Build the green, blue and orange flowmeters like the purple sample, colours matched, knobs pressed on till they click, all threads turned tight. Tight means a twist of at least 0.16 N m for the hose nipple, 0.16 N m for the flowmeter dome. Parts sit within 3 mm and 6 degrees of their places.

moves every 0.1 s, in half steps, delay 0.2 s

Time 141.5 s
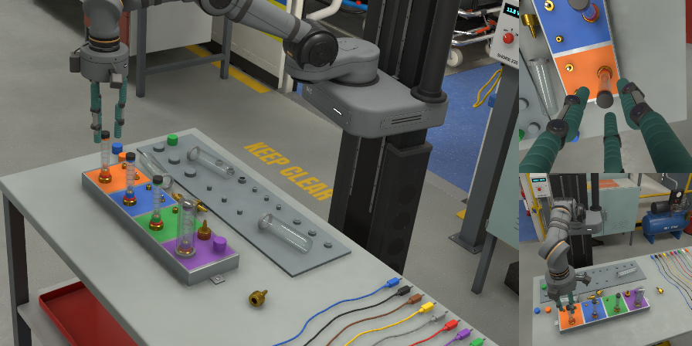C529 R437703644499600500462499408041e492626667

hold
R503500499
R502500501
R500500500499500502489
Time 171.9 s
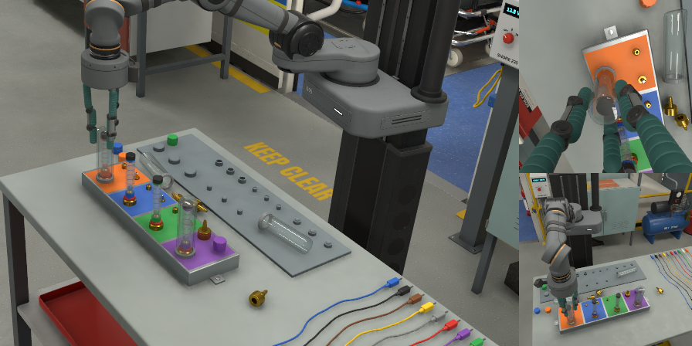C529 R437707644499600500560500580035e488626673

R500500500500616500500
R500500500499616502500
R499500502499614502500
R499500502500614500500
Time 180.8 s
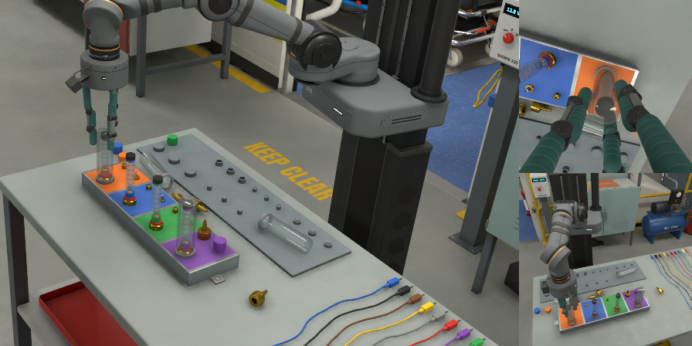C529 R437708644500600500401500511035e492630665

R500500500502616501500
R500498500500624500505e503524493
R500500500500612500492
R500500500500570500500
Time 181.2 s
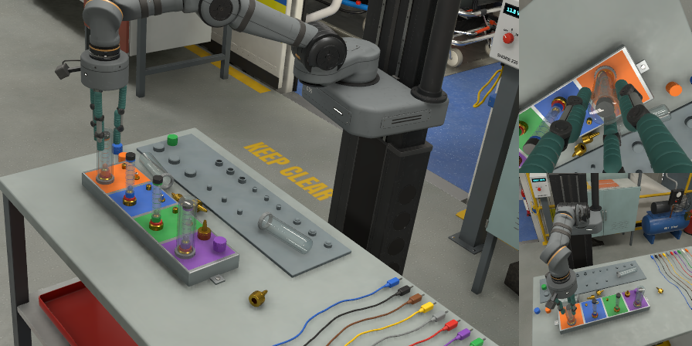C529 R437708644500600500443500582036e493633664

R500500500500526500500
R500500500500508500504
hold
hold
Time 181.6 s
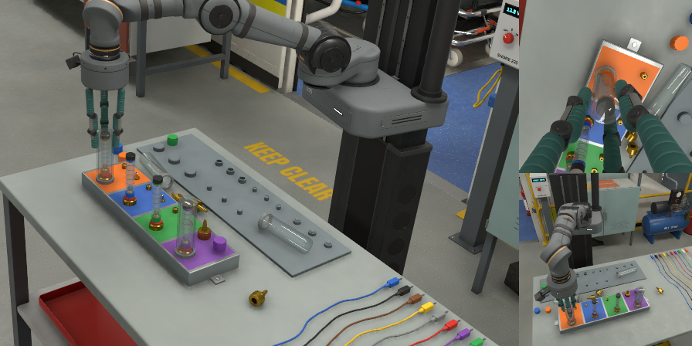C529 R437708644499600500480500598035e493635663

hold
R500500500500504500510
hold
hold
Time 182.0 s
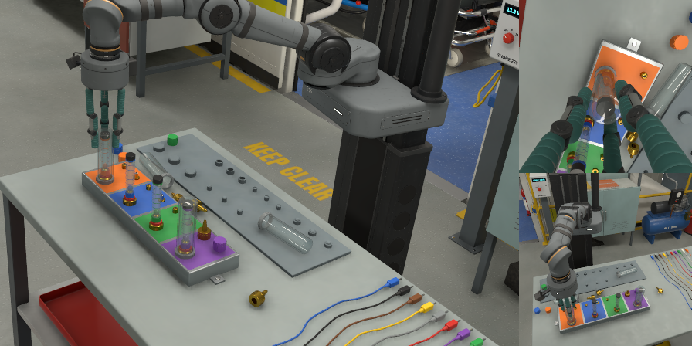C529 R437708644499600500481500598039e493635663

hold
R500490500
R500470500
R501448503501496498500
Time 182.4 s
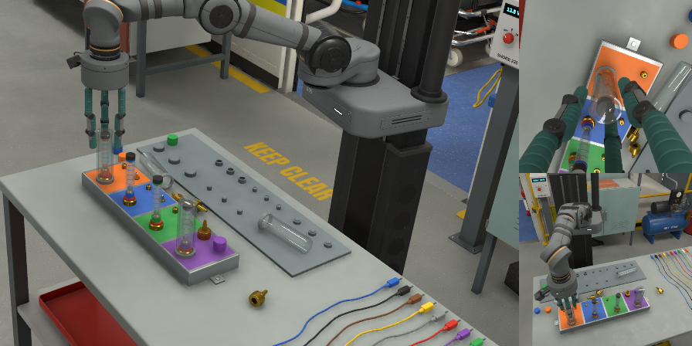C529 R437707644499600500482500598046e493635663

R503430503501492498500
R508438514498486499522
R522462527498476499500
R539490543501466498500
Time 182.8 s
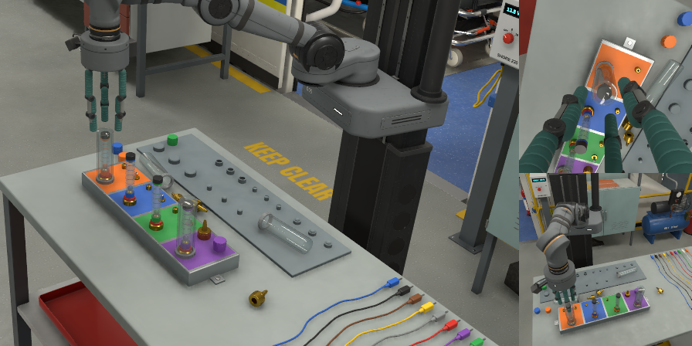C529 R438694645500600500476500597047e493628666

R555512557501458498500
R560532568500454500500
R559546569500450500500
R553560563501450498500
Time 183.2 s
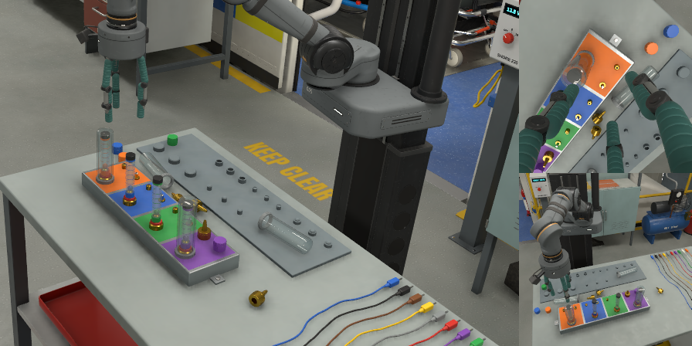C529 R448696657500600499448500585068e506617671

R544576553503450499500
R533586538500456500500
R522592521496466499500
R511582511495478496500
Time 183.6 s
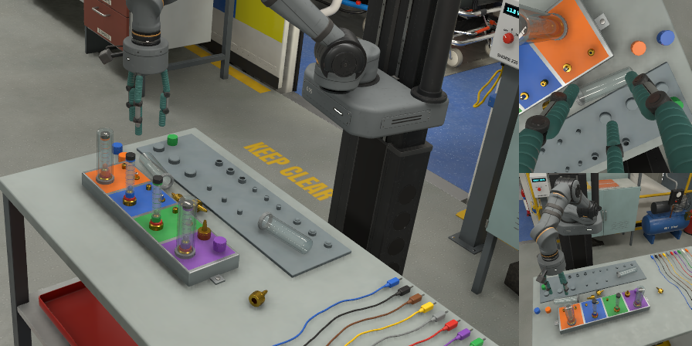C529 R458712669500600499420501560068e512615675

R503562503493490495500
R500534500494498498500
R500512500
R503502499498502499500
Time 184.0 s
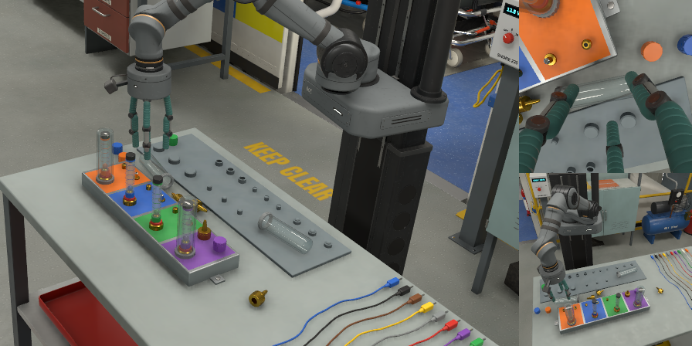C529 R459726670503600495414505552068e507621677

R500500500
hold
R500506500
R501516498e499514497
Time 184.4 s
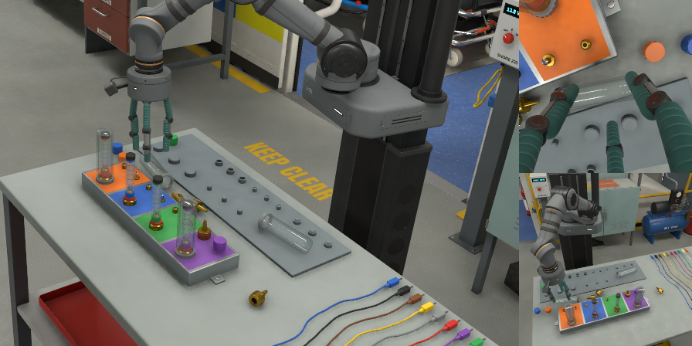C529 R459726670503600494415506552068e507622677

R499528497e497522497
R499536497
R501536498
R500530500
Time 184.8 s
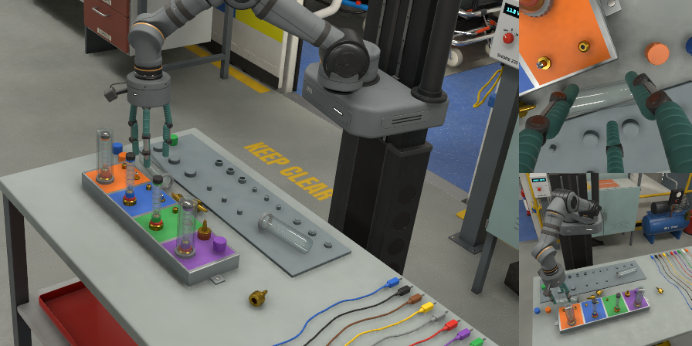C529 R459732670504600494415506552068e506626677

R500520500
R500512500
hold
hold
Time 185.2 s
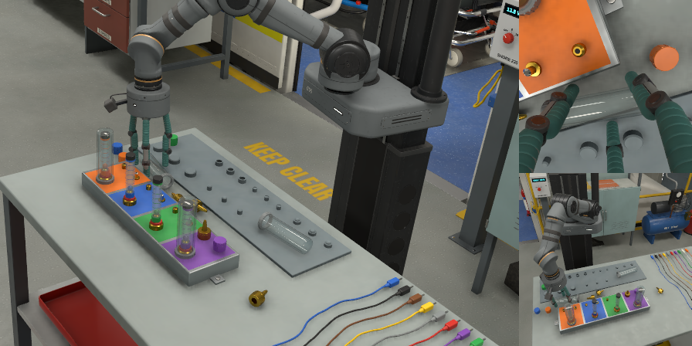C529 R459737670503600494415506552068e504629677

hold
R500500500500500500481
hold
hold
hold
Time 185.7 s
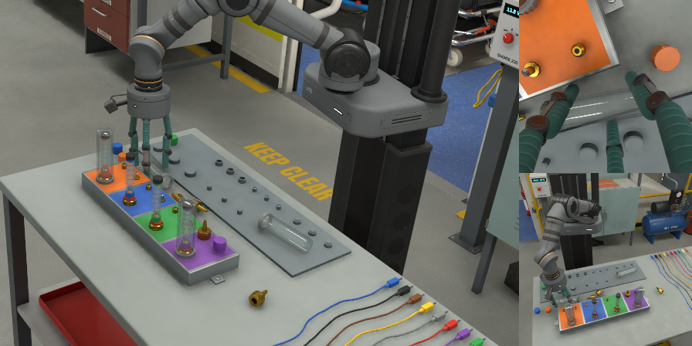C529 R459737670503600494415506552063e504629677

hold
hold
hold
R500500500500500500494
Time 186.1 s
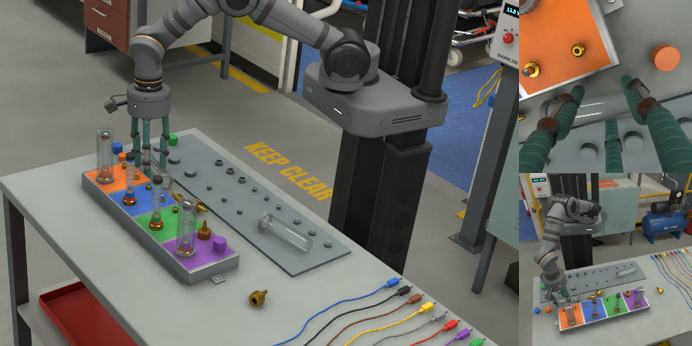C529 R459737670503600494415506552053e504629677

hold
hold
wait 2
R500480500507494505500
R498456499512486507500
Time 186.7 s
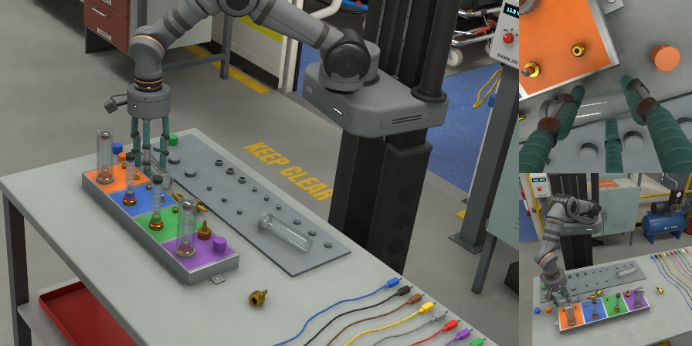C529 R459737670503600494415506552053e504629677

R501428492509468505500
R500410483504450501500
R497410473501438498500
R498420465499436497500
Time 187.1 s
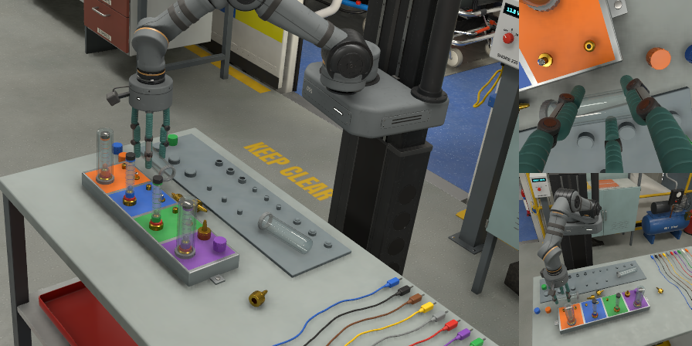C529 R459725668499600500407499536053e510619673

R497430458497436501500
R496438454492436503500
R496452454481444510500
R496460454468450518500
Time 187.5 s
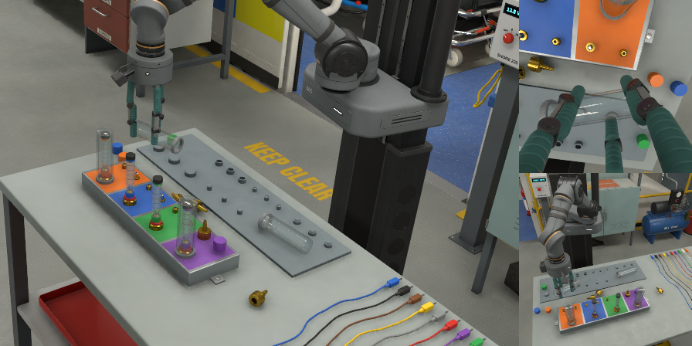C529 R459708660499600499401499488053e514612671

R497464456460454526500
R497464456459458529500
R497466458460460532500e532488529
R494466459461462536500e528498528
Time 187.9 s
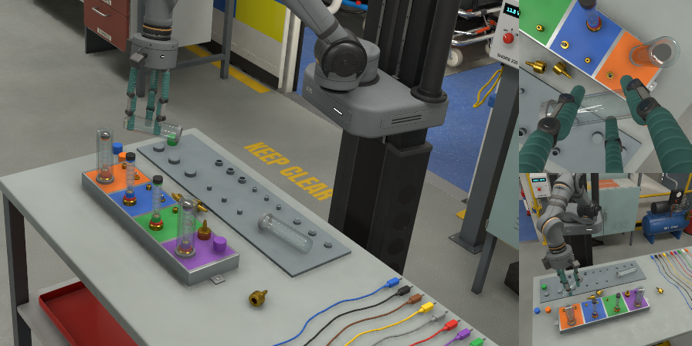C529 R458699650489596473414477454053e522605676

R494464459462464539500
R496462460462466543500
R495464462465470547500
R495462462466472549500
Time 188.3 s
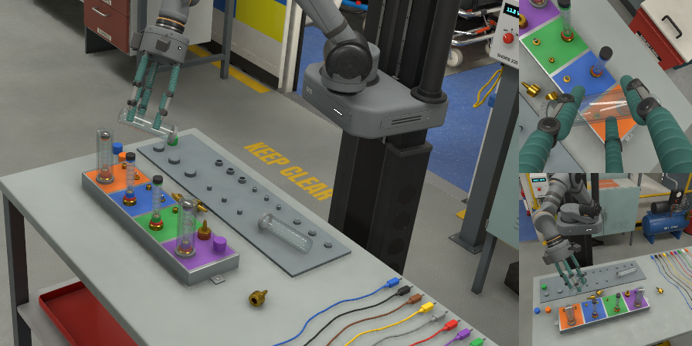C529 R458691641476578442441441444053e527605682

R496462460468474550500
R495462462469476553500
R497464463470480557500
R496468464472486558500e490560509
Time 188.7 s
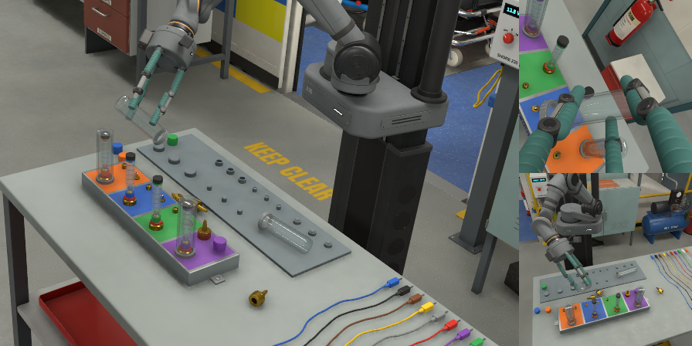C529 R457683632467550420480413455053e527611685

R497480469474490558500
R498494476478492558500
R497512484490494550500
R499524491499496536500
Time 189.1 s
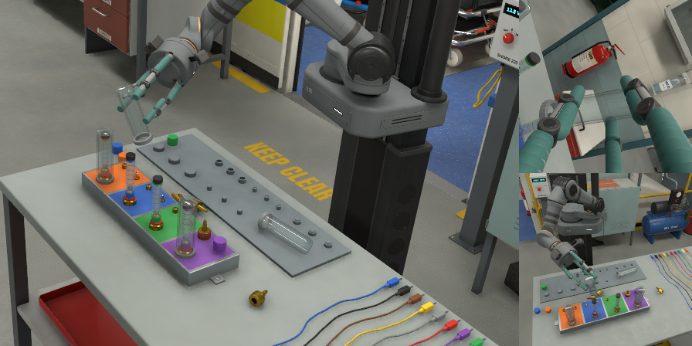C529 R457677624462515409524406474053e524626687

R502518494501498520500
R503506499
hold
hold
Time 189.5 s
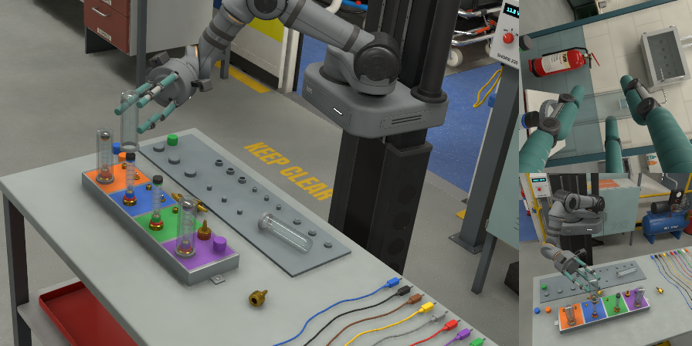C529 R456681623462503408546414478053e522633687

R502512501503500499500
R503528503504500500500
R501544503
R500558500
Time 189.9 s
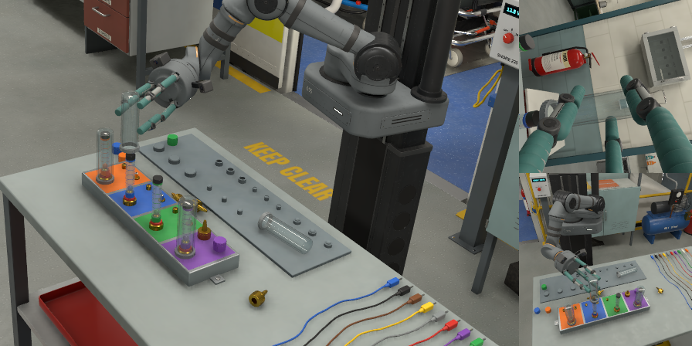C529 R457682623462505408545414477053e521634687

R500564500
R500566500
R500564500
R501564498
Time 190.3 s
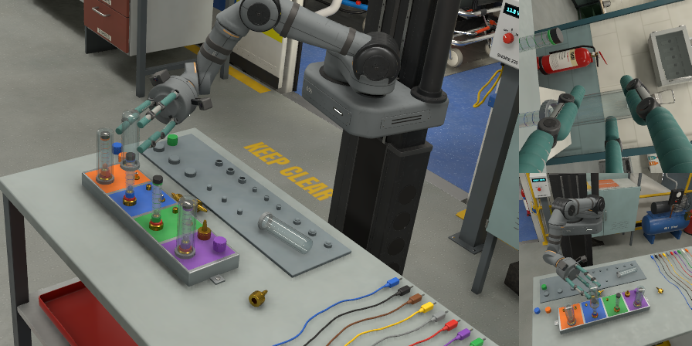C529 R457695623462505408545414476053e517644688

R500554500
R500540500
R500520500
hold
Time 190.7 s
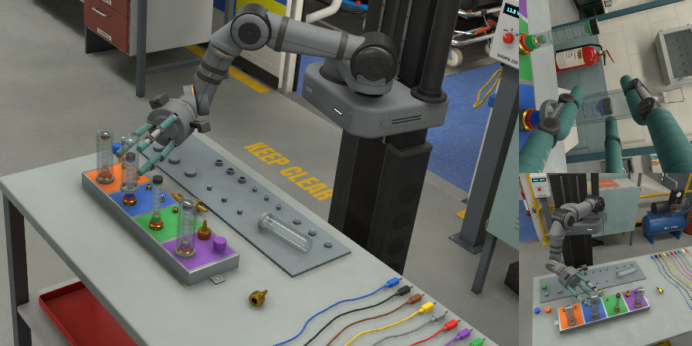C529 R457708623462505408545414477053e514654688

hold
R501506503
R501512503501500498500
R499516502
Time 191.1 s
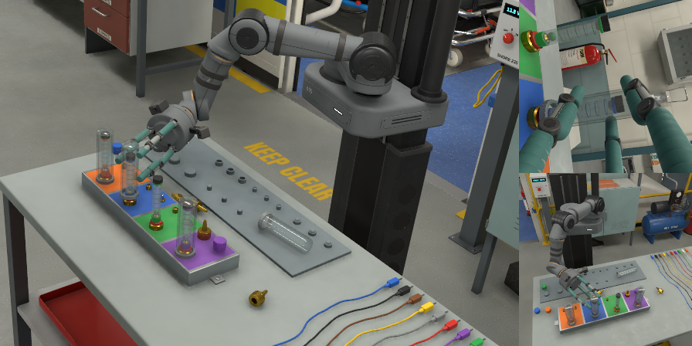C529 R457710623462506408545414476053e514655688

R500516500
R500510500
hold
hold
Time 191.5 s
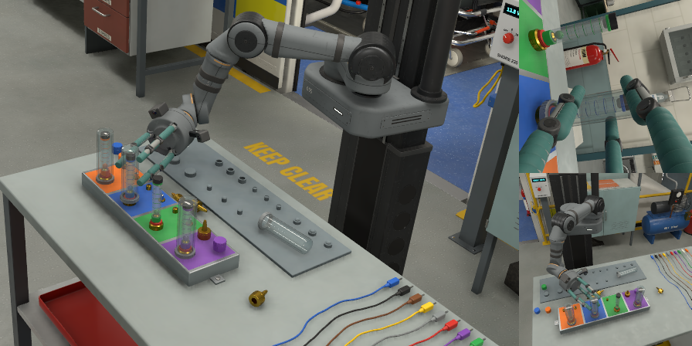C529 R457713623462506408545414476053e513657688

R500500500502500501517
hold
hold
hold
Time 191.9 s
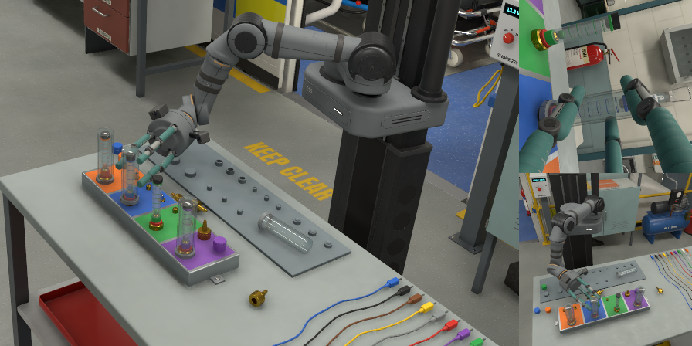C529 R457713623462506408545414476054e513657688

hold
hold
R500498500508500497500
R501496498523500490500
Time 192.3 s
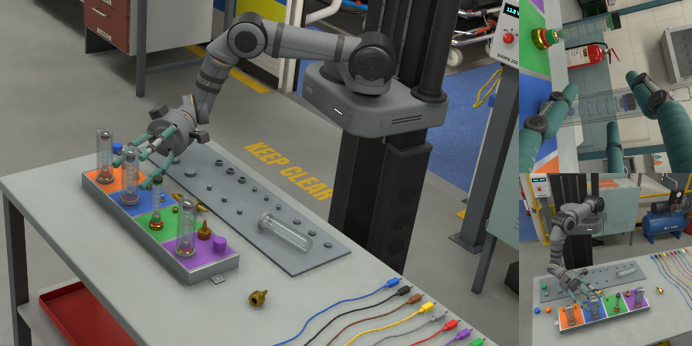C529 R457713623462507408545414475070e513657688

R501492496539500483500
R501490496552500477500
R499490497557500474500
R499490497559500475500
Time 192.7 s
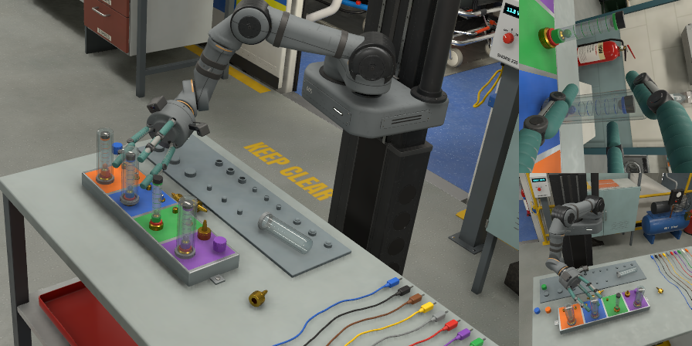C529 R457712623464529412537418457070e516637684

R498494499559500475500
R496492499556500476500
R494492500551500479500
R495494502541500483500
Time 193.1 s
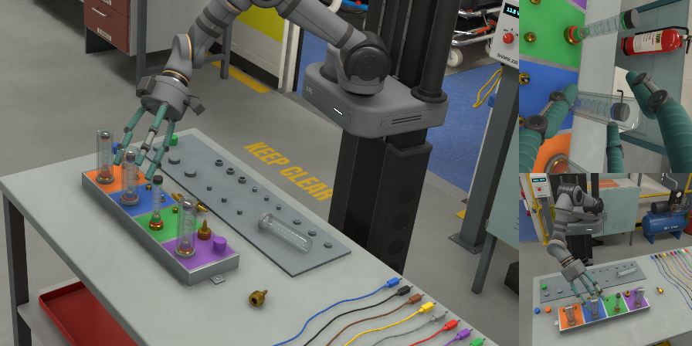C529 R457710622473570434524438425070e519616673

R497496501531502486500
R501496498528500487500
R499496497528500487500
R496498499528500487500
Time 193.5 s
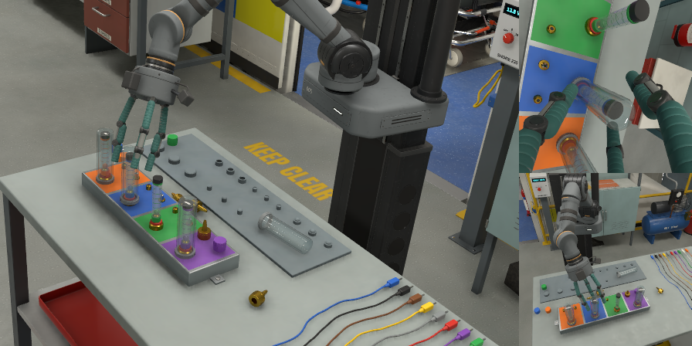C529 R456708622482589457518460410070e516611666

R497498501528500487500
R497498503530500488500
R495498502530500488500
R495498502533500487500
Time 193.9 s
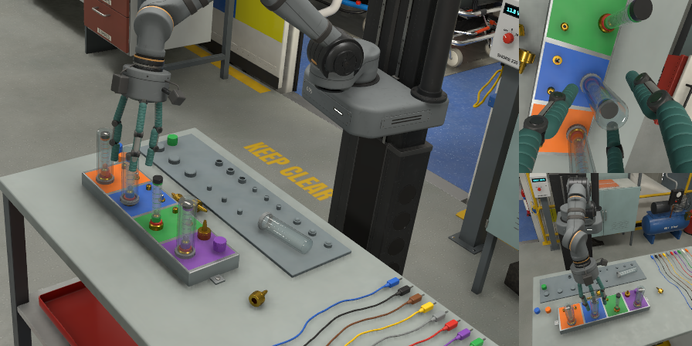C529 R455707622491597478515479403070e511615659

R495498502528500489500
R497498501515500495500
hold
hold
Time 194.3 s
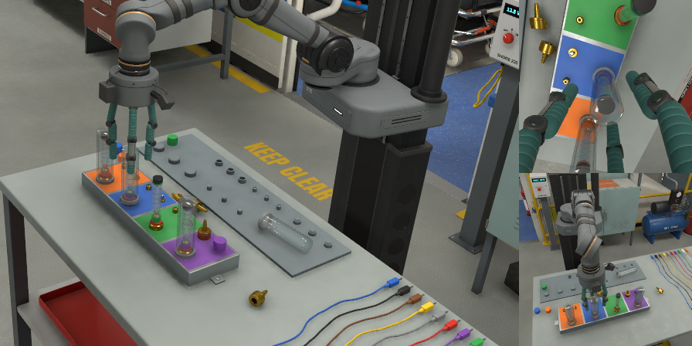C529 R454707622499600499514499401070e504624653

hold
R501502498498500499474
hold
hold
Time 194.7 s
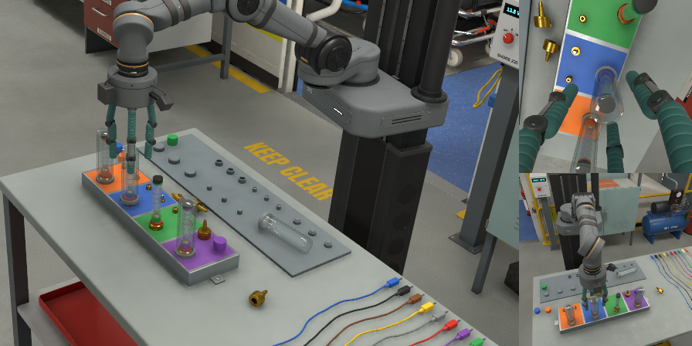C529 R454707622499600500514500401070e504624653

R500500500500500500469
hold
hold
hold
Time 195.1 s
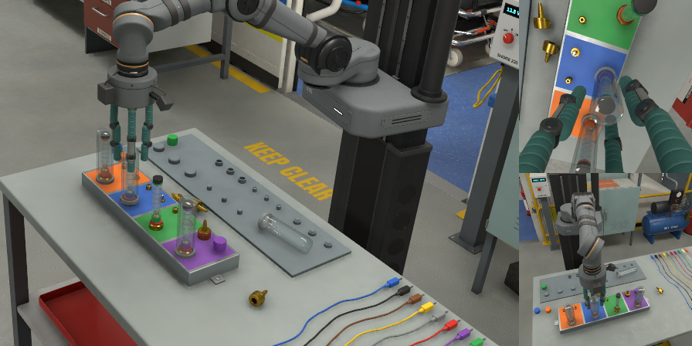C529 R454707622499600499514499401041e504624653

hold
R503500499500500500494
R502500501500508500500
R502500501498546499500
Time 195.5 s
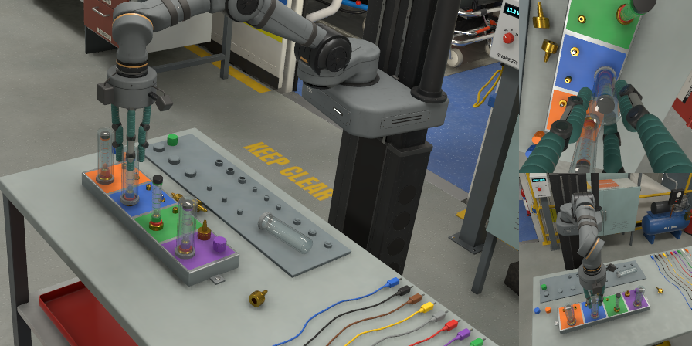C529 R454707622499600499514499401036e504624653

R502500501498586499500
R503500499499604497500
R503500499499608497500e503518493
R503500499499608497500
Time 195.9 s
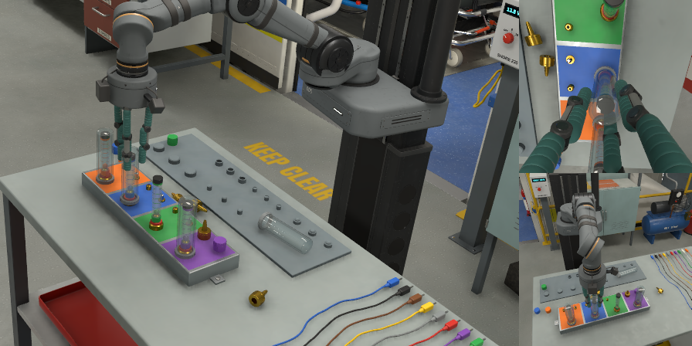C529 R454707622499600499470499405035e505625653

R503500499498608499500
R503500499498608499500
R503500499499608497500
R503500499499606497500
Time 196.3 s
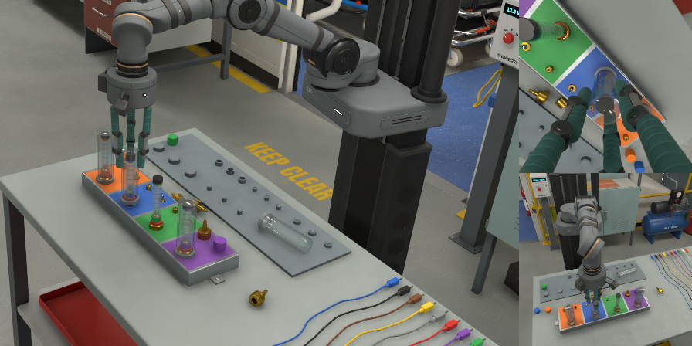C529 R454707622499600499410499457035e506628651

R503500499499606497500e503520497
R503500499499608497500
R503500499499608497500
R503500499499608497500
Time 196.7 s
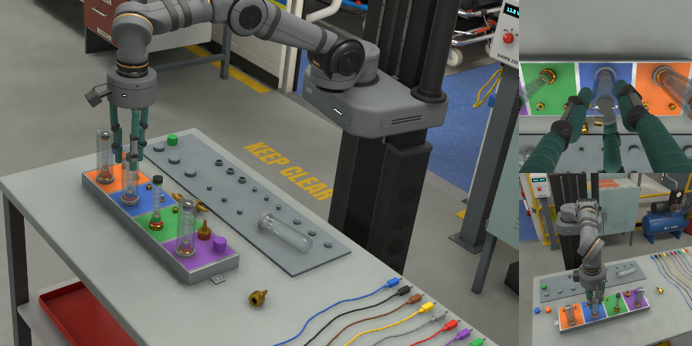C529 R454707622499600499407499537035e507632650

R503500499499600497500
R503500499499560497500
R502500501498520499500
hold
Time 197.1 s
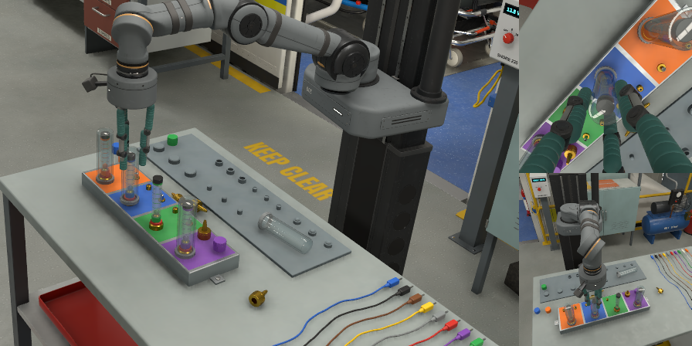C529 R454707622499600500457500590035e507635650

hold
R503500499499500497510
R503500499499500497508
hold
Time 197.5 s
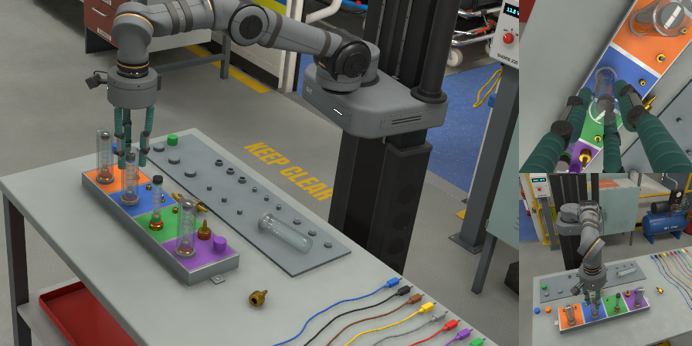C529 R454707622499600499461500592035e507635650

hold
R497500503500492500500
R497500503499454502500e497496501
R499500502499412502500
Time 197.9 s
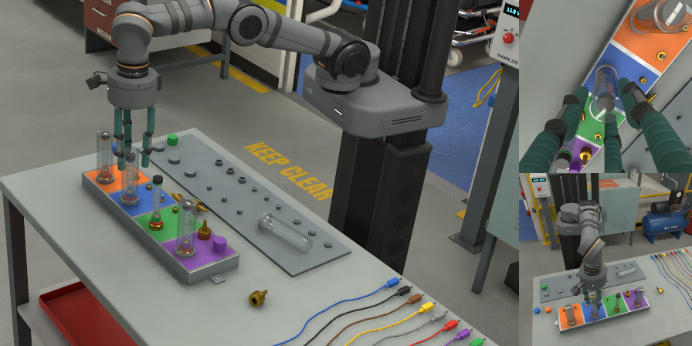C529 R454707622500600499459501591044e507635650

R500498500499392502500
R500498500500390500500
R500500500500390500500
R500502500499392502500
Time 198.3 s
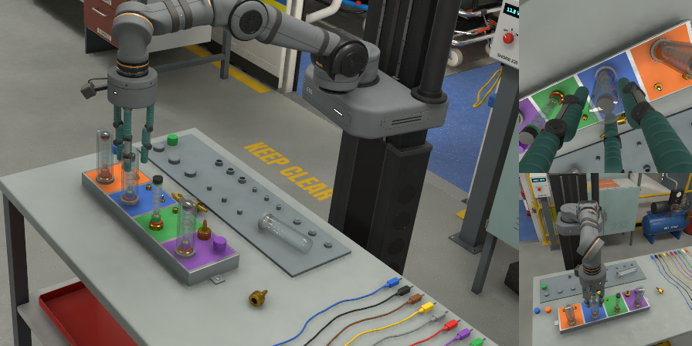C529 R454707622500600499408500539044e506631651

R500500500499392502500
R501498498499390502500
R498500499500390500500e497492503
R499500502500390500500
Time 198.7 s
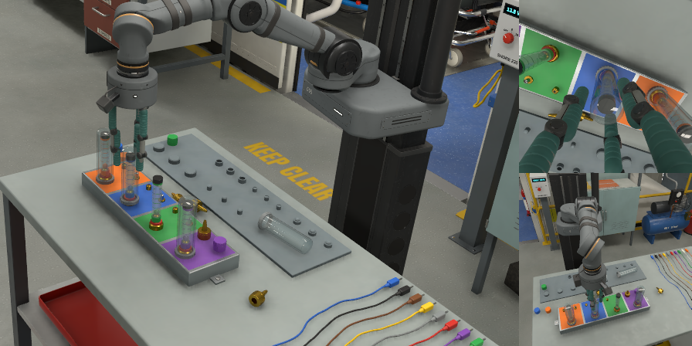C529 R454707622499600499409499458044e506627652

R500500500500392500500
R500500500499392502500
R500500500499390502500
R500500500500390500500
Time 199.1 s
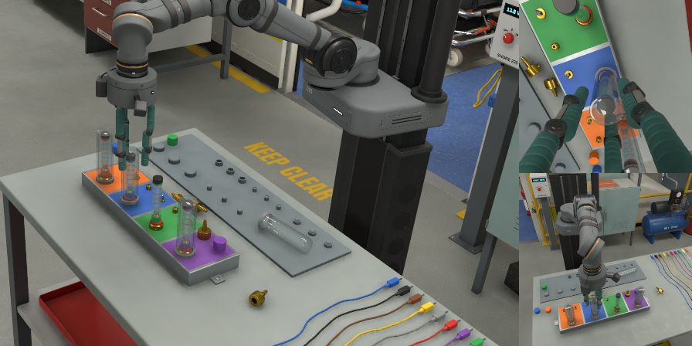C529 R454707622499600499471499404044e505625653

R500500500500390500500
R499500502500392500500
R500500500500392500500
R500498500500392500500
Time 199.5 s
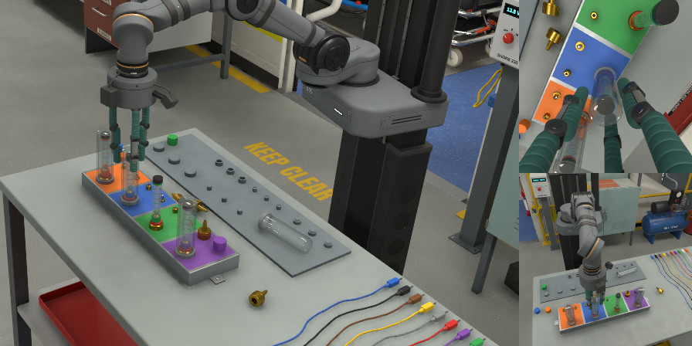C529 R454707622499600499552500414043e503622654

R500500500500392500500
R500500500499390502500
R500500500500390500500
R500500500500392500500e497500503
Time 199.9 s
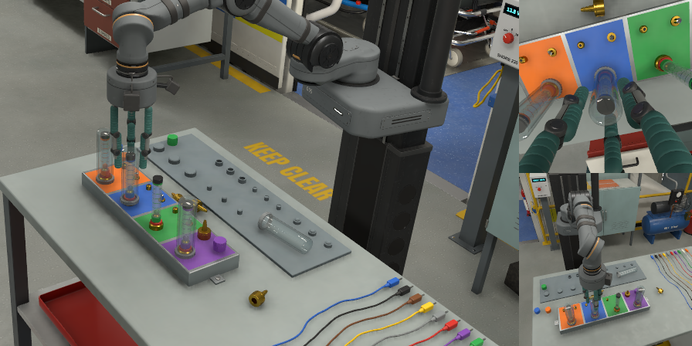C529 R454707622499600499598501482043e502621656

R500500500500390500500
R502500501500392500500
R500500500500390500500
R498500499499396502500
